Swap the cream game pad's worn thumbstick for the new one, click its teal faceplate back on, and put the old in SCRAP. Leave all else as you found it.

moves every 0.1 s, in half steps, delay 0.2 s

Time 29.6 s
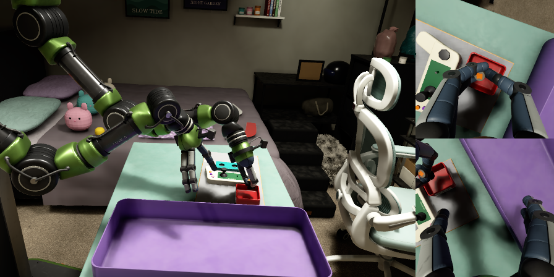C525 R506622448535590476455493411126t500425645i512574647m488574647e403608427 L546638467536593508522500402000t500507641i512498643m488487646e439601502

hold
Lt500470481m500543466
L494496498
hold
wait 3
L498510499t500471481i500514493m500543465
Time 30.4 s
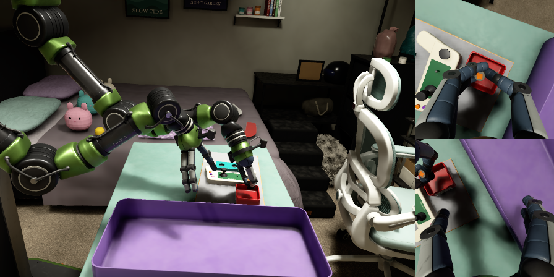C525 R506622448535590476455493411126t500425645i512574647m488574647e403608427 L545638466536593508522500402000t500507641i512498643m488487646e439601502

L497520498501498498500
L497528498
L497528498
L496526499
L498520499
L498516499
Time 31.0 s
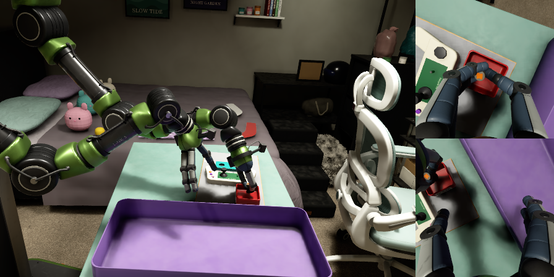C525 R506622448535590476455493411126t500425645i512574647m488574647e403608427 L545642466537593509522500403000t500507641i512498643m488487646e438602502

L498510499
hold
L497502501
hold
hold
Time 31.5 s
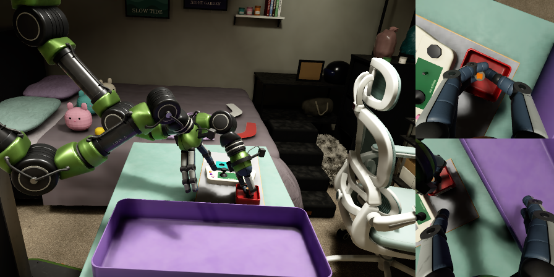C525 R506622448535590476455494411126t500425645i512574647m488574647e403608427 L545645466537593509522500403000t500507641i512498643m488487646e437602502

Lt500484492i500507497m500526486
L497504501t500499500i500501500m500501500
R498498499 Lt500502500i500499500m500499500
L497502501t500502500i500497500m500497500
L497492501t500503499i500495500m500496499
L497480501t500509501i500486501m500492500
L498466499t500512502i500483502m500492500
